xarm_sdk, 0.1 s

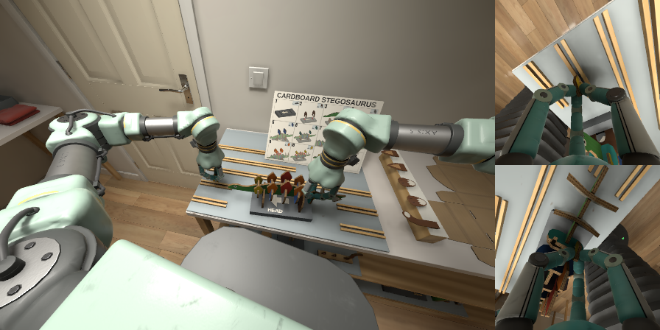R 432 -68 140, 1 0 -100, -98 -22 -1, 6, tips 0 -13 146, 7 7 145, -7 7 145. L 422 285 79, 0 0 -100, 99 15 0, 1, tips 0 11 145, 6 -5 144, -5 -5 144. Base. Camera 99 30 586, 62 23 -75, 35 -94 0
right.set_servo_cartesian([432.1, -68.4, 139.9, -179.5, -0.3, -77.4])
right.set_gripper_position(36)
right.move_thumb(0.0, -12.7, 146.2)
right.move_index(7.4, 7.0, 144.7)
right.move_middle(-7.2, 7.1, 144.8)
left.set_servo_cartesian([422.0, 284.6, 79.1, -179.9, -0.1, 98.6])
left.set_gripper_position(9)
left.move_thumb(0.0, 11.5, 145.3)
left.move_index(5.9, -4.6, 143.9)
left.move_middle(-5.4, -4.8, 143.9)
base.move(0.0, 0.0, 0.0)

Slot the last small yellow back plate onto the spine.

right.set_servo_cartesian([431.7, -69.0, 139.6, -179.6, -0.2, -77.4])
right.set_gripper_position(80)
right.move_thumb(0.0, -18.7, 146.2)
right.move_index(12.9, 9.0, 145.2)
right.move_middle(-12.7, 9.0, 145.3)
left.set_servo_cartesian([427.6, 249.5, 133.4, -180.4, -0.1, 98.9])
left.set_gripper_position(33)
left.move_thumb(0.0, -6.6, 134.2)
left.move_index(-8.2, 9.2, 131.9)
left.move_middle(8.6, 10.2, 132.0)
